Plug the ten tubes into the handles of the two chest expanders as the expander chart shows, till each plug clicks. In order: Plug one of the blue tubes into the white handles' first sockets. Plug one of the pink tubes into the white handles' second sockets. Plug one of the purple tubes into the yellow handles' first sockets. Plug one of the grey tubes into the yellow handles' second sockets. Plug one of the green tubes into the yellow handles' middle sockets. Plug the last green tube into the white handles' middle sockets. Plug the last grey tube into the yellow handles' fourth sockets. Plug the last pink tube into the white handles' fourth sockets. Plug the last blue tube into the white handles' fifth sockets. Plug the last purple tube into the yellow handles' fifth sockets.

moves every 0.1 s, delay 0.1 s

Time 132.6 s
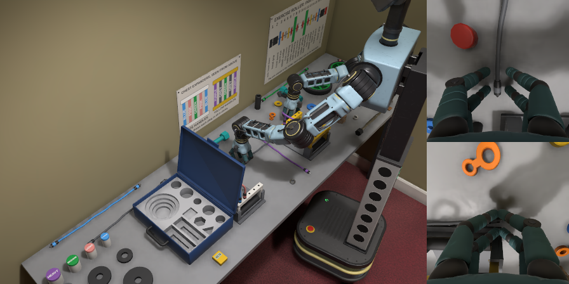C543 R598853675501600500566499575000t518494631i519507630m481509630r481496630e673785686 L531855600503600503574500433024t519520631i519480631m481479631r481520631e581768550

R498507502
R494504505e491495502
R490502508r500503499
R487501510
R485500511r500503498
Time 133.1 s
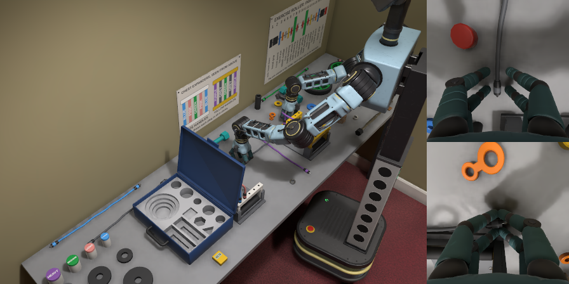C543 R596856676501600500566499575000t518494630i519507630m481509630r481496630e670784685 L531855600503600503574500433024t519520631i519480631m481479631r481520631e581768550

R487499510
R489497508t500501499
R494491505t500497500i500502500m500501500r500498500
R498485502500499500500t500489501i500510501m500508501r500489501
R500483500500495500500t500484501i500516501m500513501r500483501
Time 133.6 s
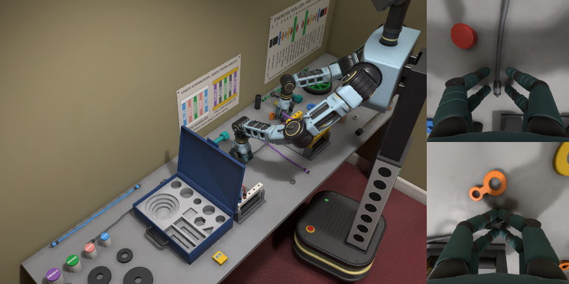C543 R590855680501600500566499576000t518493630i519507630m481509630r481495630e664781685 L531855600503600504574500433024t519520631i519480631m481479631r481520631e581768550

R501485499500490500500
R500490499500484501500t500494500i500508500m500506500
R499494499500480501500i500502500r500497500
R498497499500478501500
R498497500499478500500t500501500i500499500
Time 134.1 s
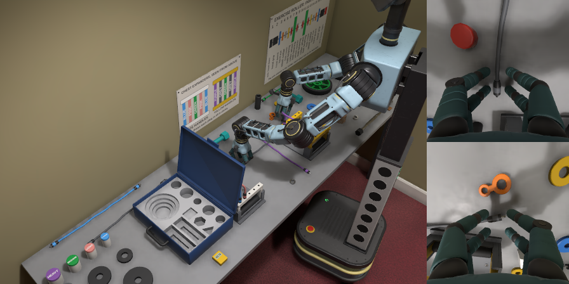C543 R589850679500600500552500586028t518478631i519522631m481521631r481479631e665781687 L531855600503600503574500433024t519520631i519480631m481479631r481520631e581768550

R499497500499478500500
R499497499499478501500i500499500
R499497499500478501500r500501500
R499497499500478501500t500501500i500499500m500499500
R498497499500478501500e495494507
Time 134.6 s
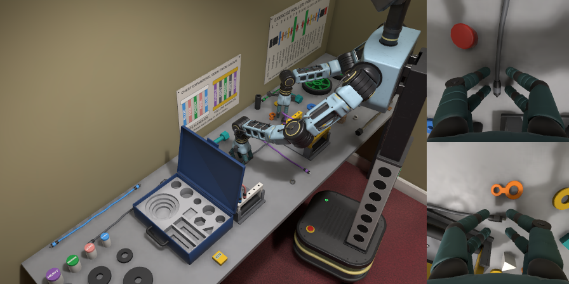C543 R588849679499600500520501598026t518479631i519521631m481521631r481479631e664779689 L531855600503600504574500433024t519520631i519480631m481479631r481520631e581768550

R498497499499478501500
R499497499499478501500
R500498499500478500500
R500498498500478500500
R501498497500478501500
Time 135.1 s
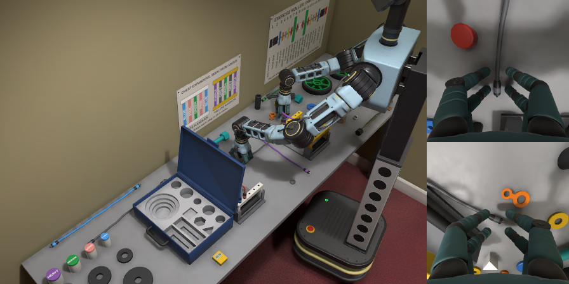C543 R587848678498600499489501599024t518480631i519520631m481520631r481480631e662777692 L531855600503600503574500433024t519520631i519480631m481479631r481520631e581768550

R501498496499478501500
R502499496499478501500
R502499496500478501500
R502499496500478501500
R502499496500478500500
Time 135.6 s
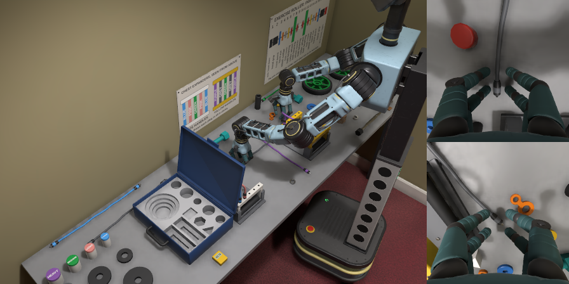C543 R587847677498600498453501589024t518480631i519520631m481520631r481480631e662776693 L531855600503600503574500433024t519520631i519480631m481479631r481520631e581768550

R502499497500478500500
R502499497499478500500
R502499496499478501500
R502499496499478501500
R502498496500479501500
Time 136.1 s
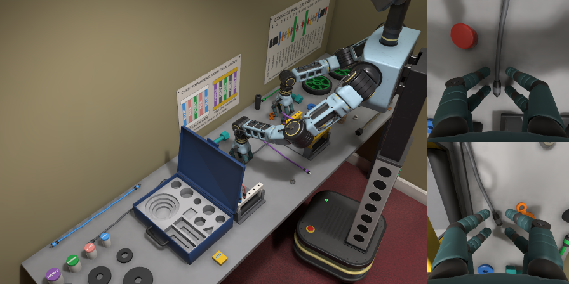C543 R587847675498600497426501568024t518480631i519520631m481520631r481480631e661775694 L531855600503600503574500433024t519520631i519480631m481479631r481520631e581768550

R501498496500482500500
R501499497500487500500
R501499499500492500500
Re498497503
hold
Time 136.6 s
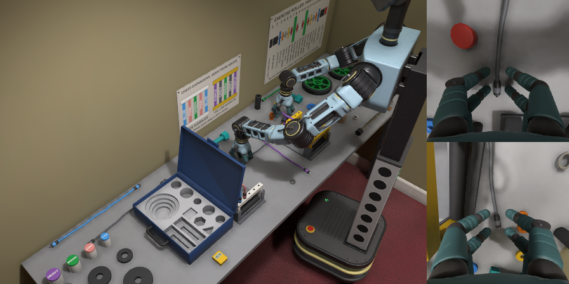C543 R588847673499600497412500547024t518480631i519520631m481520631r481480631e661774695 L531855600503600503574500433024t519520631i519480631m481479631r481520631e581768550

hold
hold
R501503500499499501500
R501507500499498501500
R502514500500497501500 L501499501
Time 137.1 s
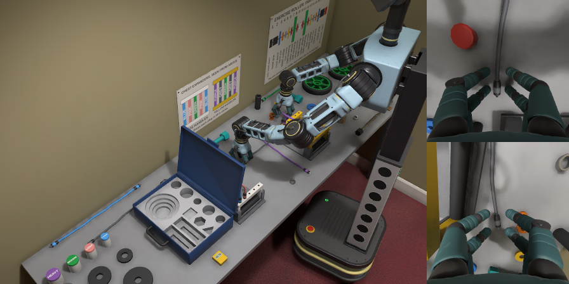C543 R588847673498600496411500546024t518480631i519520631m481520631r481480631e660774696 L531855600503600503574500433024t519520631i519480631m481479631r481520631e581768550

R502518500500496500500
R502519499 L501501501
R501518499 L501504500
R501513499 L501505500
R501509500500500501500 L502504500
